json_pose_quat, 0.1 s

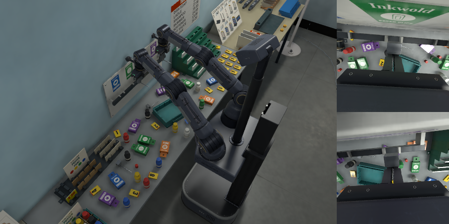R 657 -195 299, 6 0 -100, 0 -100 0, 4. L 655 65 297, 16 0 -99, -1 -100 0, 4. Base. Camera -203 1014 1533, 35 -53 -77, -83 -56 0
{"right": {"position": [0.657, -0.195, 0.299], "rotation": [0.001, -0.999, 0.001, -0.032], "gripper": 0.004}, "left": {"position": [0.655, 0.065, 0.297], "rotation": [0.001, -0.997, 0.003, -0.082], "gripper": 0.004}, "base": [0.000, 0.000, 0.000]}

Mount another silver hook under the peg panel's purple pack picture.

{"right": {"position": [0.664, -0.194, 0.292], "rotation": [0.003, -0.999, 0.000, -0.034], "gripper": 0.000}, "left": {"position": [0.665, 0.065, 0.290], "rotation": [0.001, -0.997, -0.001, -0.084], "gripper": 0.000}}
